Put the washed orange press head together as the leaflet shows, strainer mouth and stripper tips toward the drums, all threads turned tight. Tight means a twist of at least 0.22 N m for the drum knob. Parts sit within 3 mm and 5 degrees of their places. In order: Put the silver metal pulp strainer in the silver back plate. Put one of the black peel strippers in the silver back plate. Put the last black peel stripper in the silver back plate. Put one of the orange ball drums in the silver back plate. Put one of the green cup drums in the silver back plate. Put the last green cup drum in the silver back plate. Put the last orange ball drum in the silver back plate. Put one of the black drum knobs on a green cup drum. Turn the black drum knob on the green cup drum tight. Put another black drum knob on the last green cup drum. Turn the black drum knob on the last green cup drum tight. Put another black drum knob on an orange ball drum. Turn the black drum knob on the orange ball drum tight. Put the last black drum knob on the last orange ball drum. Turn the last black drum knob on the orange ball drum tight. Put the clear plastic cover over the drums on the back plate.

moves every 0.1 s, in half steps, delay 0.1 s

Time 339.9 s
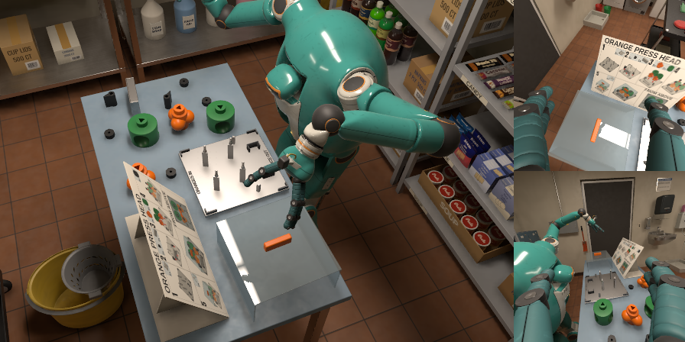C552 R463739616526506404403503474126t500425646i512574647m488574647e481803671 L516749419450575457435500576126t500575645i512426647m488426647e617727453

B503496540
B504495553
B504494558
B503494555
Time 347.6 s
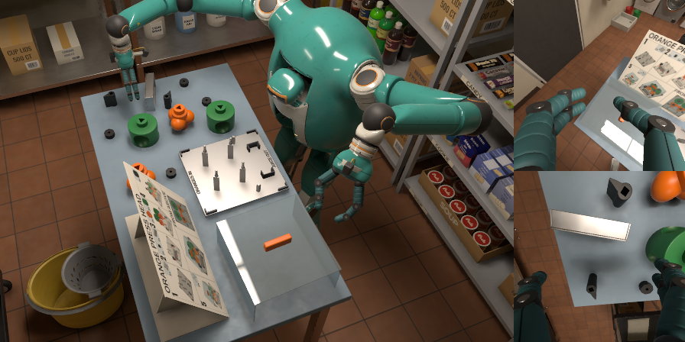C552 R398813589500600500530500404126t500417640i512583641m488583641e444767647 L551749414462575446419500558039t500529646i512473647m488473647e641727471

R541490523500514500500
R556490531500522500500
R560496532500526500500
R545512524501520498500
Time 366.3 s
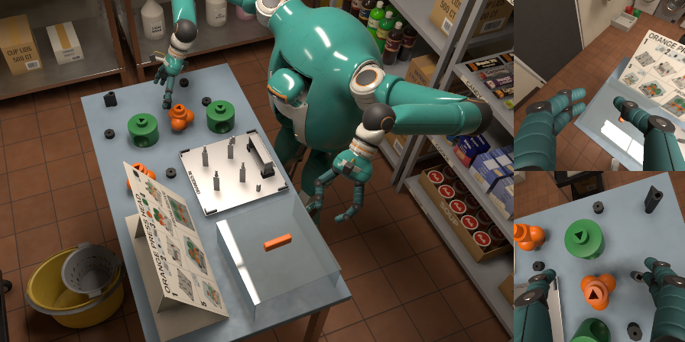C552 R427805569461588474476517596124t500429645i512570646m488570646e449746658 L551749414462575446419500558039t500529646i512473647m488473647e641727471

R399516538505508503500t500501500i500488500m500488500e504498507
R399516538506508500500t500507500i500488500m500488500
R399516538507508496500t500510500i500488500m500488500
R402520534510508486500t500511500i500488500m500488500
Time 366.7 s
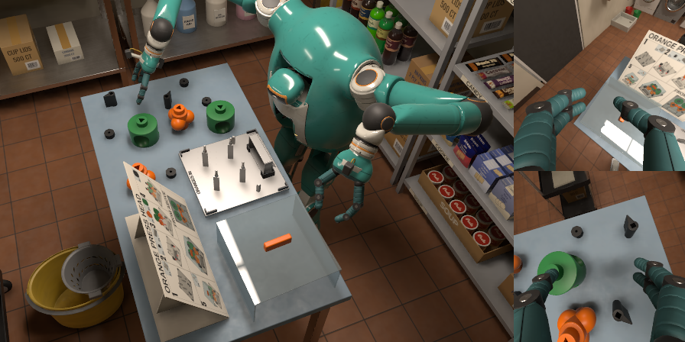C552 R405808577458588480482513597106t500433646i512556647m488556647e450747660 L551749414462575446419500558039t500529646i512473647m488473647e641727471

R407520531512506476500t500509500i500488500m500488500
R421518527514504471500t500509500i500488500m500488500
R437516521514504469500t500509500i500488500m500488500
R451518514512504468500t500510499i500488500m500488500
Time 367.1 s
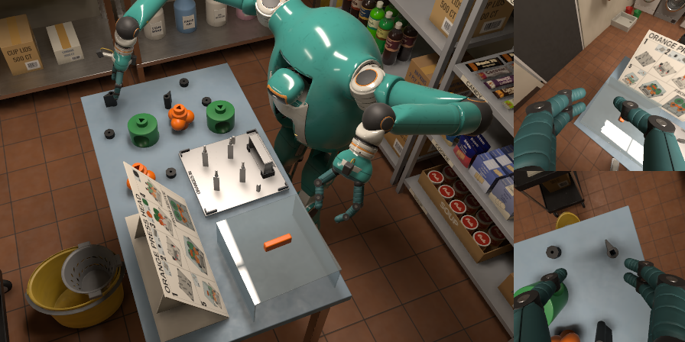C552 R386812584472596490487507599080t500445646i512542647m488542647e446751651 L551749414462575446419500558039t500529646i512473647m488473647e641727471

R462518511512502470500t500510500i500490500m500490500
R477518508511502474500t500510500i500495500m500495500
R486514505507502481500t500510500i500496500m500496500
R493508502504502491500t500512500i500498500m500498500
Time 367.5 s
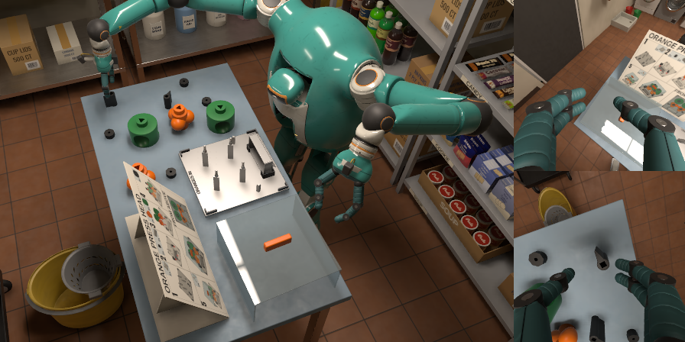C552 R379817587495600498490501599056t500457646i512530647m488530647e441756633 L551749414462575446418500558039t500529646i512473647m488473647e641727471

R498502499503500497500t500508500i500499500m500499500
R500500500t500505499i500495499m500495499
Rt500503500i500499500m500499500
Rt500506499i500496499m500496499
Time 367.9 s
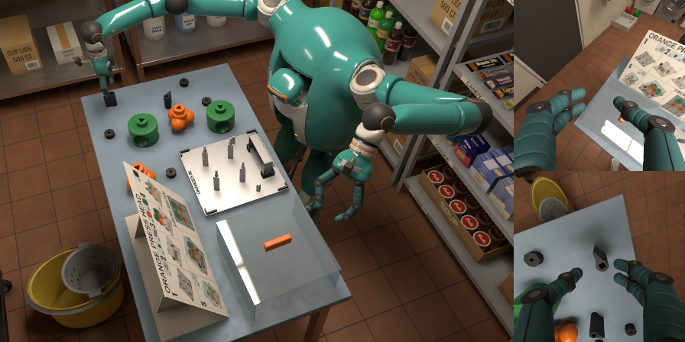C552 R378818587500600500490500600043t500467646i512528647m488528647e441757628 L551749414462575446419500558039t500529646i512473647m488473647e641727471

Rt500513497i500492498m500492498
R501514502t500501500i500502500m500502500
R505536505i500504501m500504501
R505550505
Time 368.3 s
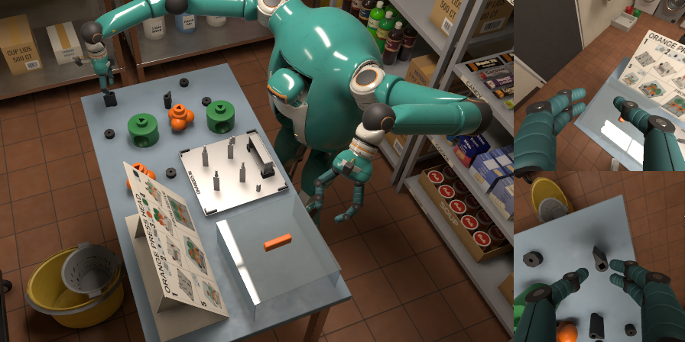C552 R378819587500600500490500600029t500476644i512522645m488522645e441757628 L551749414462575446419500558039t500529646i512473647m488473647e641727471

R503548503498500501500
R502534501
R500514500
hold
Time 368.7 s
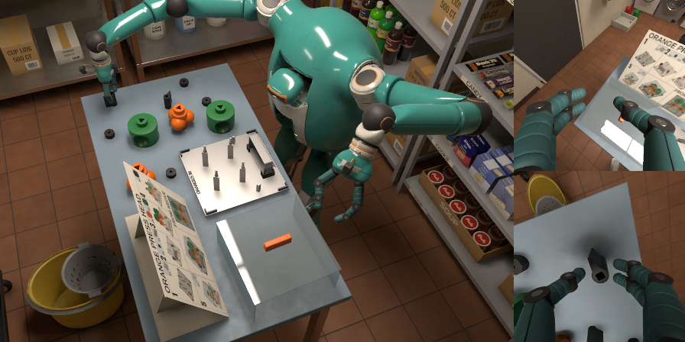C552 R379828588499600500490500600040t500471645i512528647m488528647e441762630 L551749414462575446419500558039t500529646i512473647m488473647e641727471

hold
hold
Rt500508500i500492500m500492500
Rt500512500i500488500m500488500
Rt500512500i500488500m500488500
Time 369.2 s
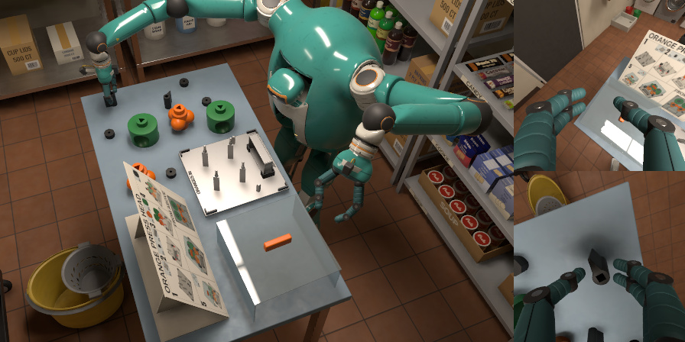C552 R379828588499600499490501600038t500472645i512527647m488527647e441762630 L551749414462575446419500558039t500529646i512473647m488473647e641727471

Rt500505500i500496500m500496500
Rt500505499i500495499m500495499
Rt500511496i500492497m500491497
Rt500510496
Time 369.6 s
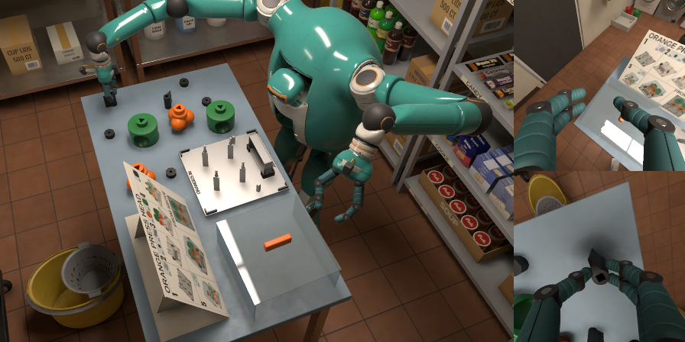C552 R379828588499600499490501600018t500482645i512517647m488518647e441762630 L551749414462575446419500558039t500529646i512473647m488473647e641727471

Rt500508497i500495498m500492497
R502492501499502502500t500509496i500495498m500491496
R502476499498502508500t500510496i500493498m500489496
R505468495494502517500
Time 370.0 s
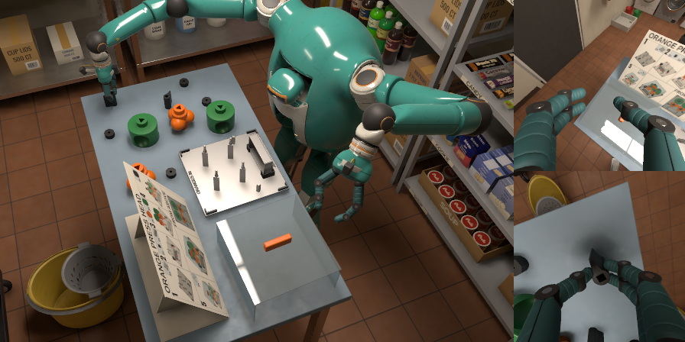C552 R379828588499600499491501600014t500484645i512514646m488517646e441761630 L551749414462575446419500558039t500529646i512473647m488473647e641727471

R511470488491504527500t500512495i500492497m500488496
R517476482488506530500
R521478475486506531500
R527478470484508531500
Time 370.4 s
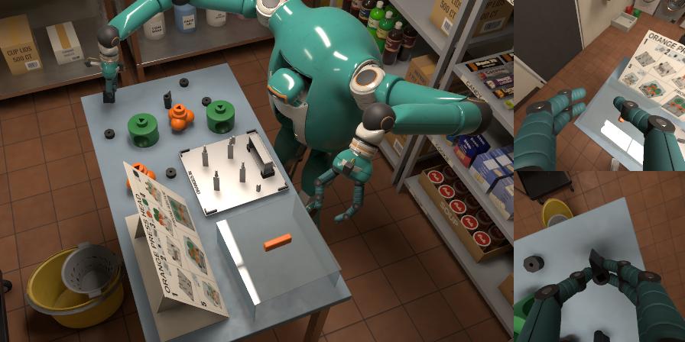C552 R380821586481598494493505600014t500484645i512514646m488516646e443756643 L551749414462575446419500558039t500529646i512473647m488473647e641727471

R530476462482510530500i500493498
R537474452479514525500
R544472441476516521500
R549470430474520514500e499492496
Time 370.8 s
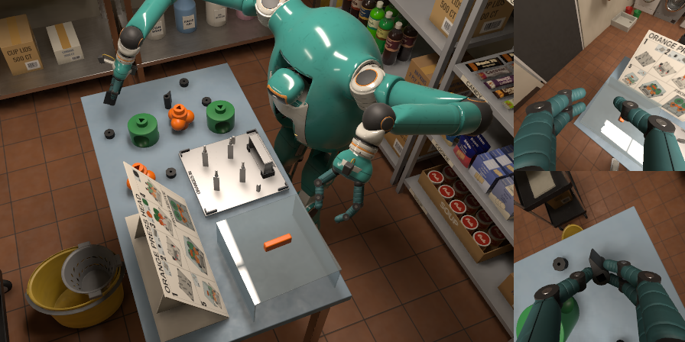C552 R386816577459590484499517598014t500484645i512514646m488516646e446753651 L551749414462575446419500558039t500529646i512473647m488473647e641727471

R553466423472522503500
R557464418472522495500
R557464418473522491500
R557466416474522487500
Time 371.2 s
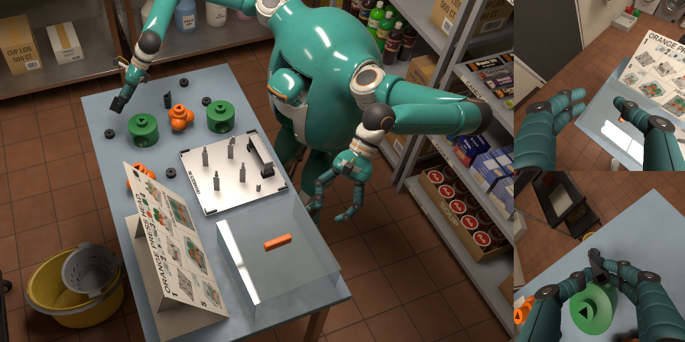C552 R398809561452583473512537592014t500484645i512514646m488516646e445753648 L551749414462575446419500558039t500529646i512473647m488473647e641727471

R555466417477522484500
R555466417477520484500e488498443
R554466419479516486500
R549472430482512491500
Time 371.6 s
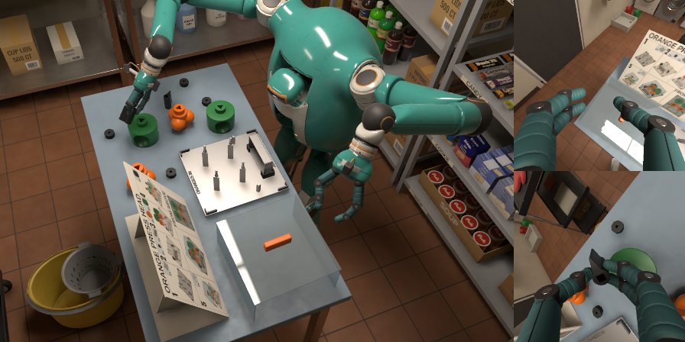C552 R410801542456583466531550581014t500484645i512514646m488516646e442753637 L551749414462575446418500558039t500529646i512473647m488473647e641727471

R539478446486510496500
R524488465490506499500
R510494484
hold
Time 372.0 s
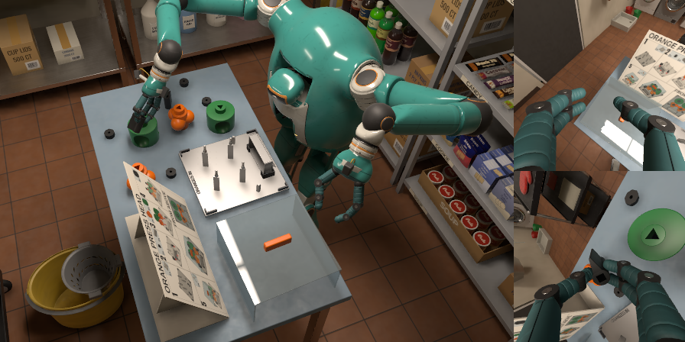C552 R418796530456581460539557572014t500484645i512514646m488516646e441754628 L551749414462575446419500558039t500529646i512473647m488473647e641727471

hold
hold
B498502500
B494507500
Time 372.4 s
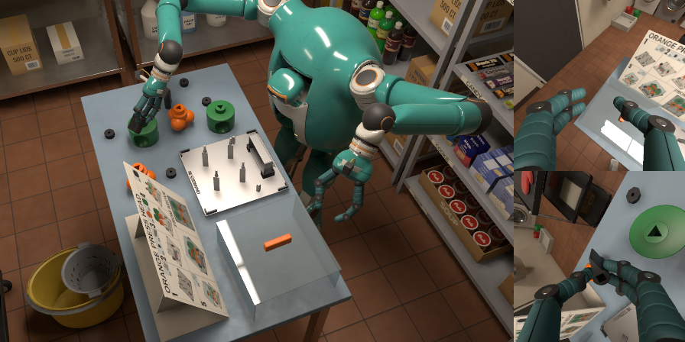C552 R419796530456580459539557572014t500484645i512514646m488516646e441754628 L551749414462575446419500558039t500529646i512473647m488473647e641727471

B487515501
B481523501
B476528501
B473531501
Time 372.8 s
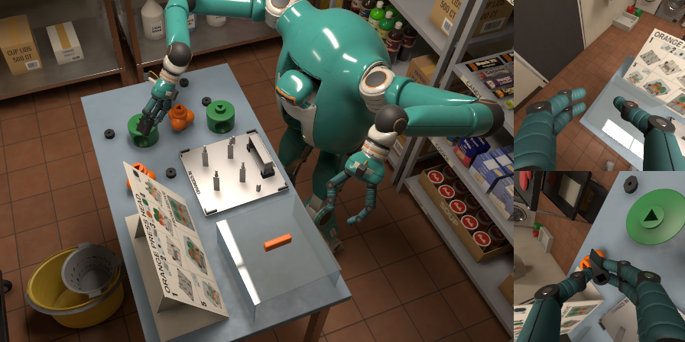C552 R428796527457580459539557572014t500484645i512514646m488516646e448754626 L560749412462575446418500558039t500529646i512473647m488473647e648727469

B473532502
B475530502
B478526501
B483520501
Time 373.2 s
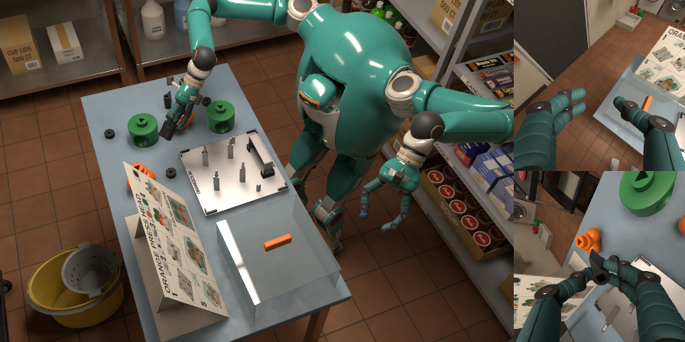C552 R446796522457580459538557572014t500484645i512514646m488516646e465754621 L579749408462575446418500557039t500529646i512473647m488473647e666727466

B490512501
hold
hold
hold
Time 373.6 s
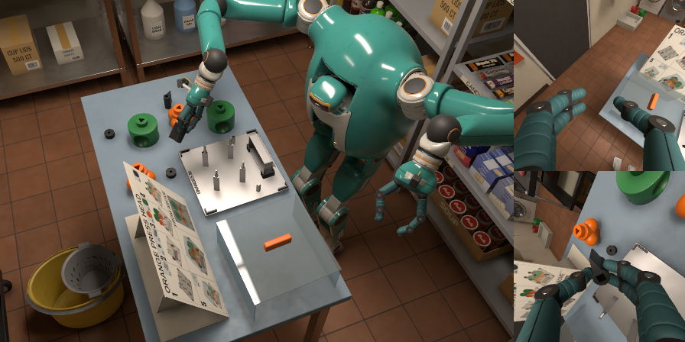C552 R452796521456580459538558572014t500484645i512514646m488516646e472754619 L585749406462575446418500557039t500529646i512473647m488473647e674727464

hold
hold
hold
hold
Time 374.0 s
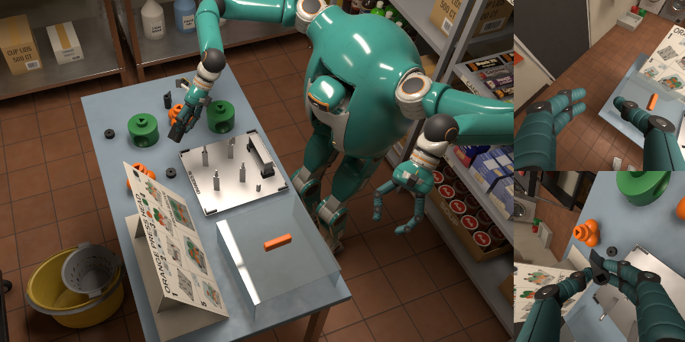C552 R451796521457580459538558572014t500484645i512514646m488516646e472754619 L584749407462575446418500557039t500529646i512473647m488473647e674727464

R502498499
R524490488499504496500
R550486474499508489500
R574486462496510484500
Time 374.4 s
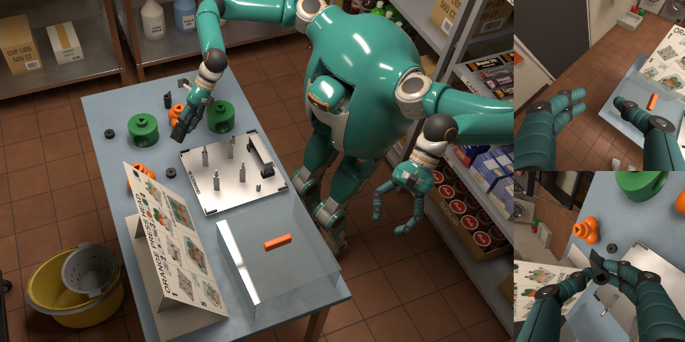C552 R454795519458581459541557571014t500484645i512514646m488516646e472754618 L584749407462575446418500557039t500529646i512473647m488473647e674727464

R588486455491514481500
R595486454485516478500
R595486453483518477500
R595488453485520478500
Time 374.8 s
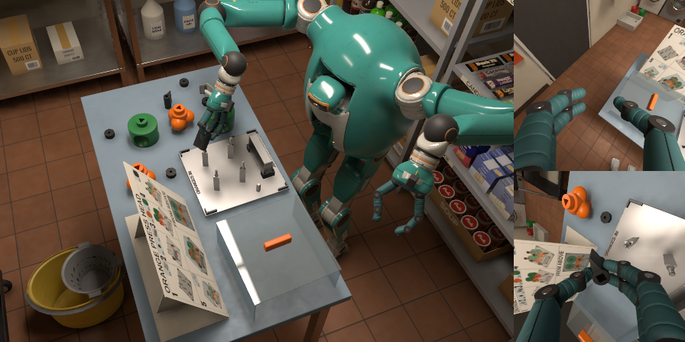C552 R474792510466583457556555562014t500484645i512514646m488516646e472754607 L584749407462575446418500557039t500529646i512473647m488473647e674727464

R596492451488520474500e513502435
R594500450493520473500
R591506452499520473500i500492497m500487495
R581516457509518473500t500514494i500491496m500486494
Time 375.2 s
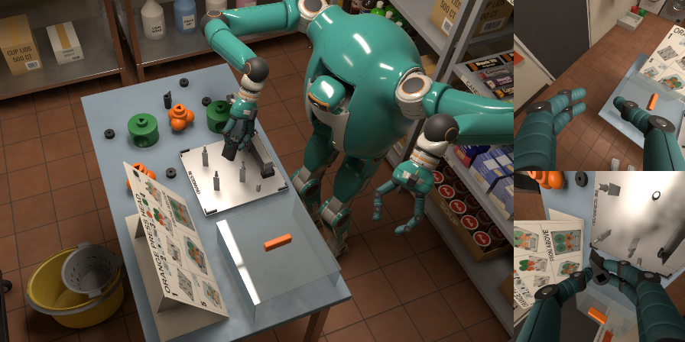C552 R494791499475586455574547548014t500484645i512514646m488516646e475755593 L584749407462575446418500557039t500529646i512473647m488473647e674727464

R568524462517516474500t500516494i500489496m500484494
R551532472525514477500t500514494i500491496m500486494
R534536480530512481500t500511496i500494498m500488496
R521536485531508483500
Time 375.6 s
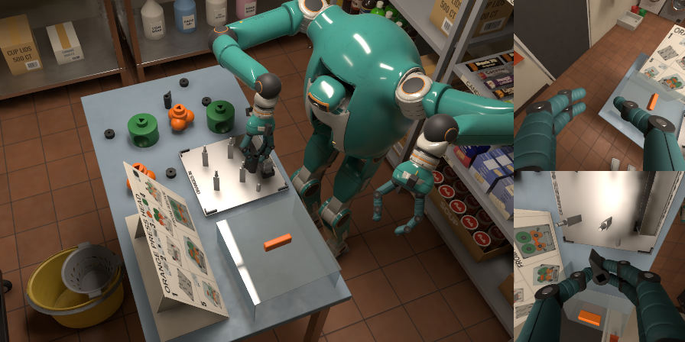C552 R508797492487595471587525543013t500484645i512513646m488516646e482757576 L584749407462575446418500557039t500529646i512473647m488473647e674727464

R511538488531506485500
R506536493532506488500
R503534495530504487500
R501540496519502492500
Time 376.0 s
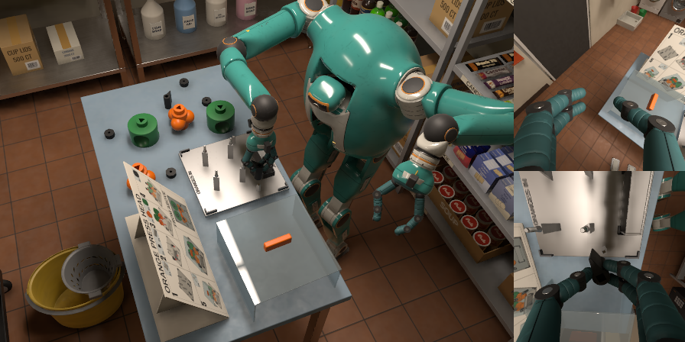C552 R511805490497600494591505542014t500484645i512513646m488516646e489759565 L584749407462575446418500557039t500529646i512473647m488473647e674727464

R500548500
R499532502
hold
R500500500
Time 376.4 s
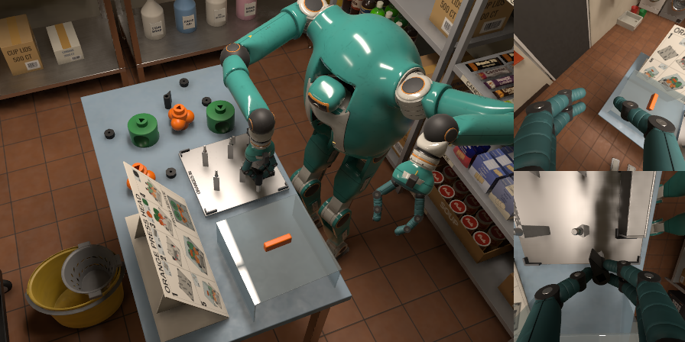C552 R511813490500600500591500542014t500484645i512513646m488516646e492762562 L584749407462575446418500557039t500529646i512473647m488473647e674727464

hold
L500500500
hold
R499502502
R499506502500498500500
R499510502502496499500
R499510504502496499500
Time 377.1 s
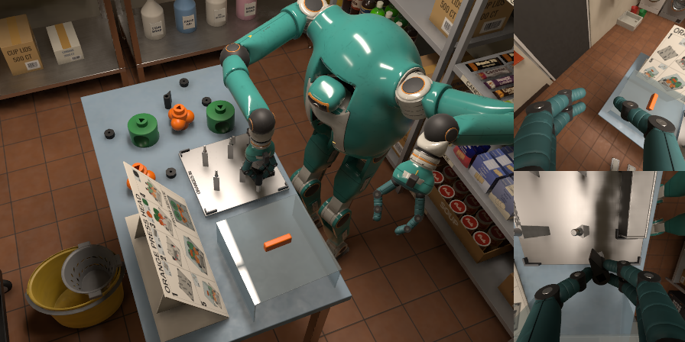C552 R511813490499600500591501542014t500484645i512513646m488516646e492763562 L584749407462575446418500557039t500529646i512473647m488473647e674727464

R501510504
R499510502500498500500
R500510500
R500512500
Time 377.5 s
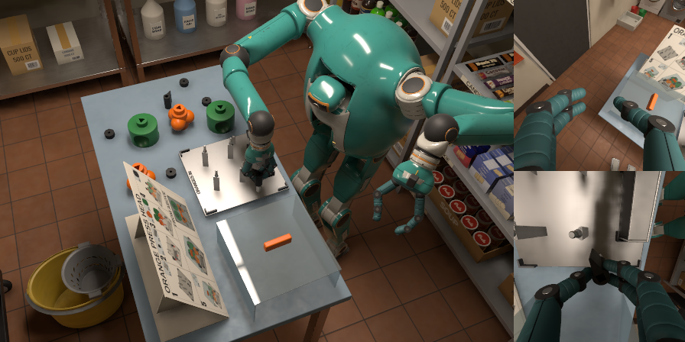C552 R511816491500600501590500544014t500484645i512513646m488516646e492764562 L584749407462575446418500557039t500529646i512473647m488473647e674727464

R500512500
R500510500
R500510500
R500512500
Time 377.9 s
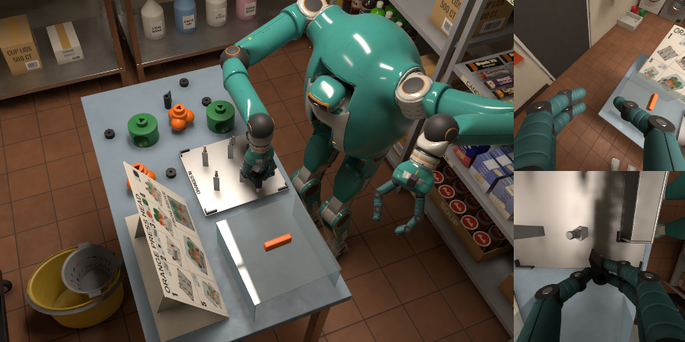C552 R511818491500600501590500545014t500484645i512513646m488516646e492765562 L584749407462575446418500557039t500529646i512473647m488473647e674727464

R500512500
R500510500
R500510500
R500510500
